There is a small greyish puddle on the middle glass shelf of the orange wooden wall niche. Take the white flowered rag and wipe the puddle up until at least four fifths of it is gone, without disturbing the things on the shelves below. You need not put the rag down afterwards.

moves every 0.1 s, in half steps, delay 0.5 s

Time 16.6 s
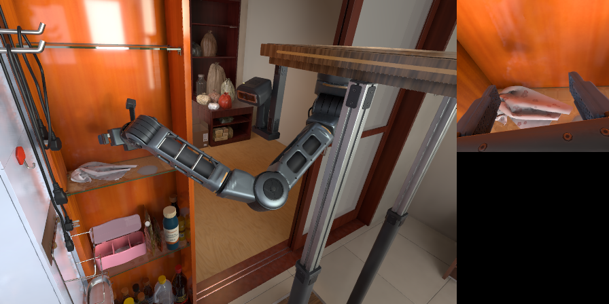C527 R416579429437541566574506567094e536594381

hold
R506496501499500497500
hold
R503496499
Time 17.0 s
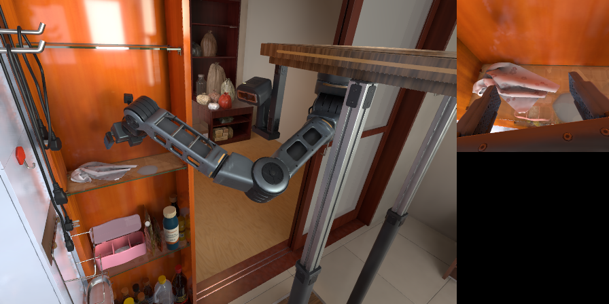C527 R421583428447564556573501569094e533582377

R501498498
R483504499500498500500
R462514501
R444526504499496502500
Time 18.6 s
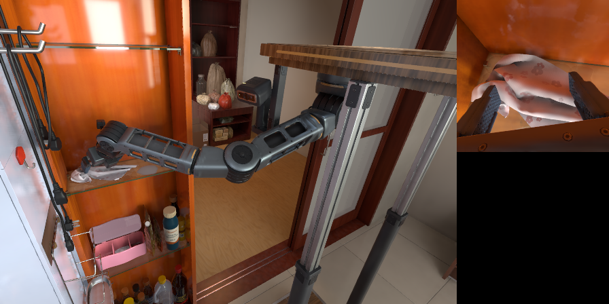C527 R396608429446569548566500576094e517580395

hold
hold
R503498499501500498490
R503498499501500498490
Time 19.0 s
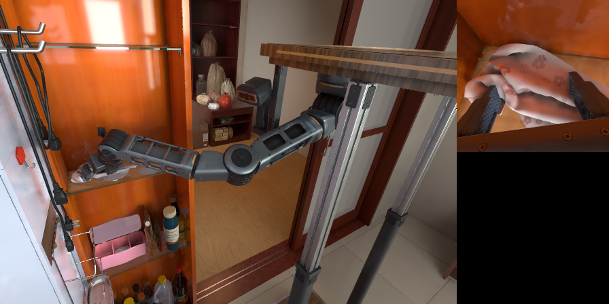C527 R395613429445569547565500576094e518583396

R504498500500500500490
hold
R504498500503500499490
R503498499503500499490
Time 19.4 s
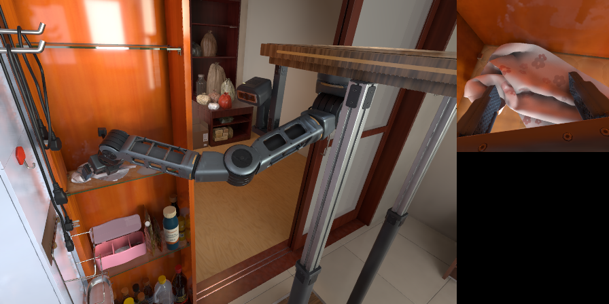C527 R395613429445569547565500576094e518583396

R503498499500500500490
R504498500500500500490
R504498502501500498490
R504498502501500498490
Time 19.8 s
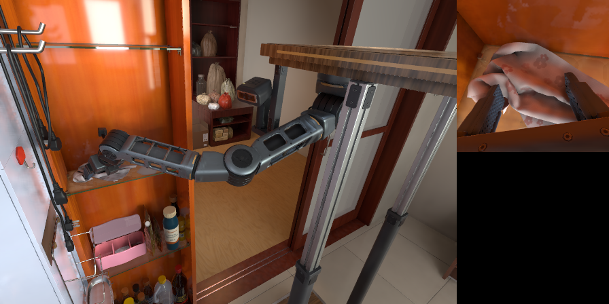C527 R395613429444569547565501576080e518583396

R504498502500500500490
R504498500500500500490
R504498500501500498490
R503498499501500498490
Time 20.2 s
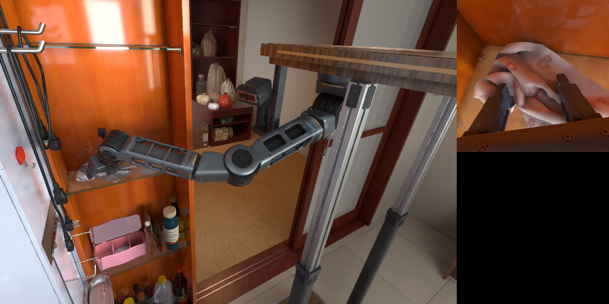C527 R395613429444569547565500576060e518583396

R503498499500500500490
R504498500500500500490
R504496500500500500490
R504496500500500500490
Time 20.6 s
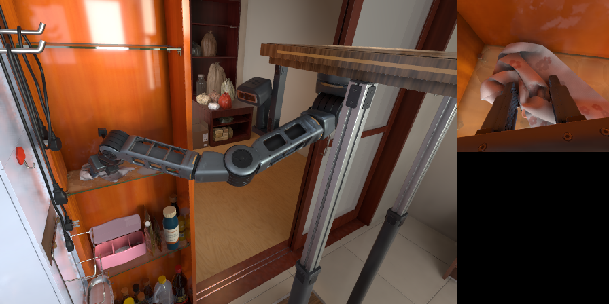C527 R395613429444569547565500576040e518583396

R504498500500500500492
R503498499500500500493
hold
R502496501501500498495
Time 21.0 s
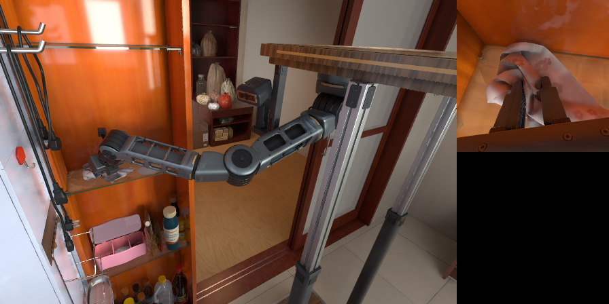C527 R395613429444569547564500576020e518583396

hold
hold
hold
hold
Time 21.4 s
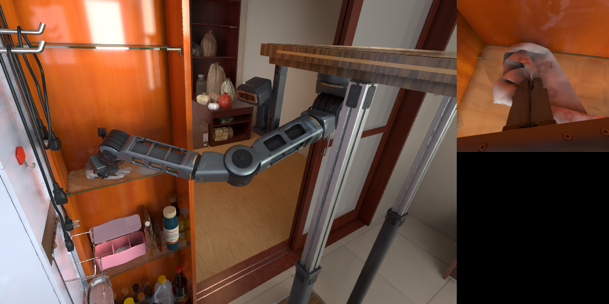C527 R395613429444569546564500577005e518583396

hold
hold
hold
hold
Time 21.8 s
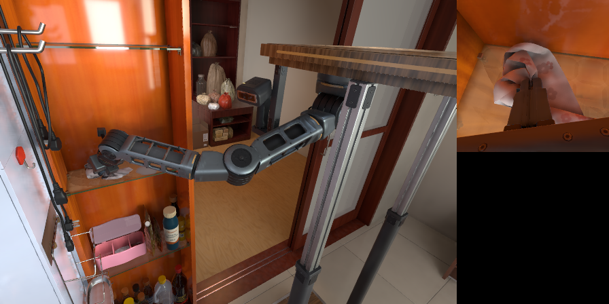C527 R395613429445569547564500577003e517583397

R518498499502504501500
R538500497503510499500
R557500494503512497500
R568502499504514495500
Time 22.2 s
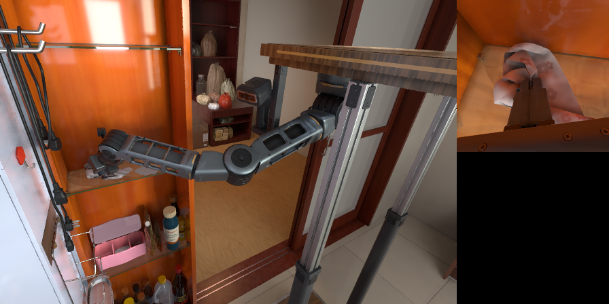C527 R395613429445569547564500577003e517583397

R572502505503516493500
R574502510503516493500
R572502516504514495500
R566502518504514495500
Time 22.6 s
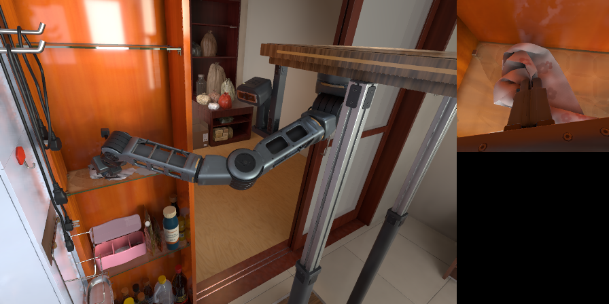C527 R400613429447569550568499574003e520585394

R562502523503516493500
R559502526503516493500
R553502528502512495500
R550502526
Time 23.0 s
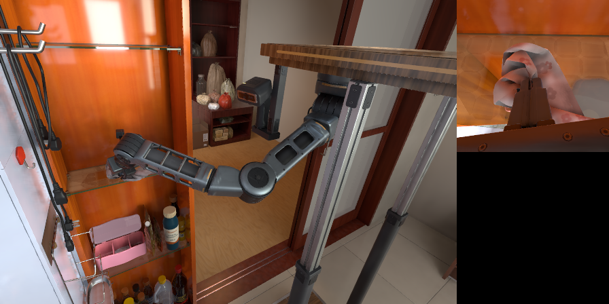C527 R415614430454569556574495567003e528592387

R550502526
R549502528
R548502530
R548502530
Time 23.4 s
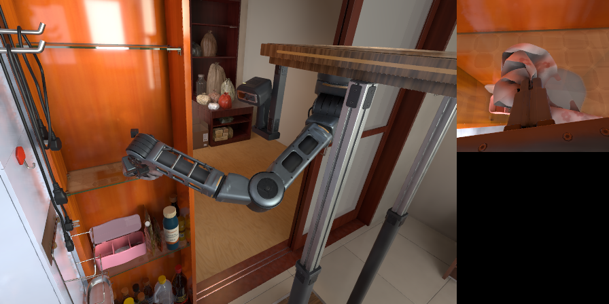C527 R427614435463569562580491559003e534597384

R544502530
R536502533
R518502530
R497502523
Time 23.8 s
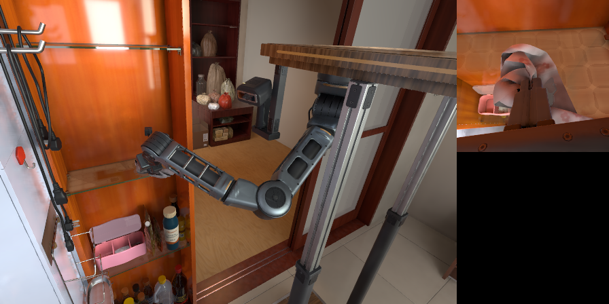C527 R437614440463569563581490558003e540603383

R477502512
R466502498
R458502486
R455502478
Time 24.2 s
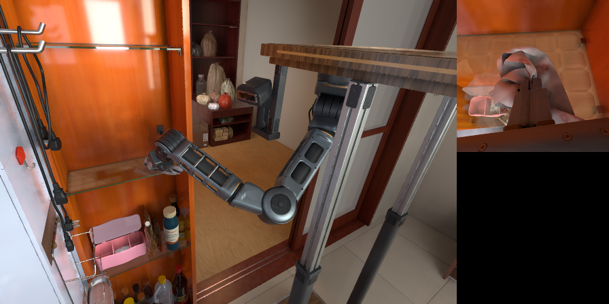C527 R444614446463569563581490558003e545608383

R457502475
R457500473
R456502472
R456502472
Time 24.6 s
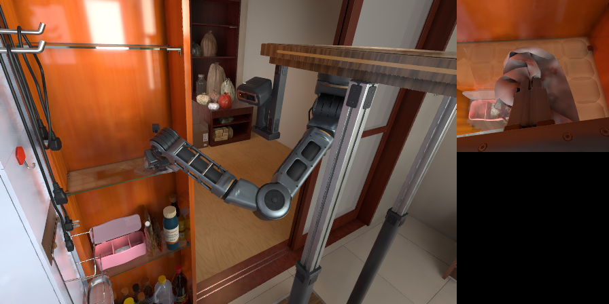C527 R439614447464569563581489557003e541607385

R461500470
R466500468
R477502464
R493502462
